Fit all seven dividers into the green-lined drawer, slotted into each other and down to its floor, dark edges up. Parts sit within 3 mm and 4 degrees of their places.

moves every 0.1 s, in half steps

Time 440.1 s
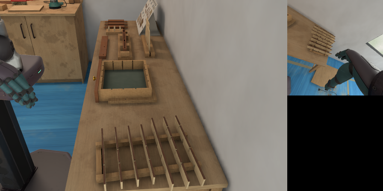C535 R412598384500600500599500487096t515488623i521606624m504606625r487607622l472604602e361509459

hold
B505501500
B518503500
B533506500
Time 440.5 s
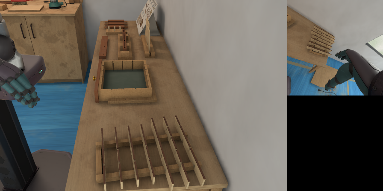C535 R415598384501600500599499487096t515488623i521606624m504606625r487607622l472604602e363509459

B541507500
R509502502 B538507500
B524504500
hold
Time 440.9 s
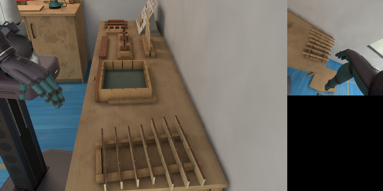C535 R431599385499600500599501488096t515488623i521606624m504606625r487607622l472604602e378509460

hold
hold
hold
hold
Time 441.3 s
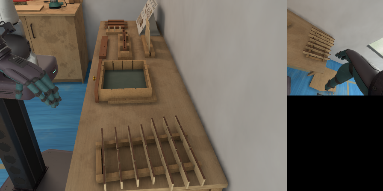C535 R428598385500600500599500487096t515488623i521606624m504606625r487607622l472604602e378509460

hold
hold
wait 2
Rr500499500
Ri501500500m501500500r500480501l501492504
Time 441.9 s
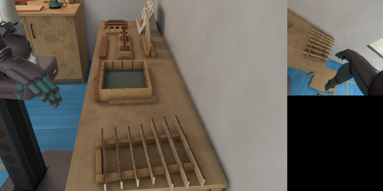C535 R429599385500600500599500487096t515488623i521606624m504606625r487606622l472604602e378509460

Ri502500500m502500500r501448487l503463506
Ri502500500r502438457l507439486
Rr502459447l506447460
Rl504474456
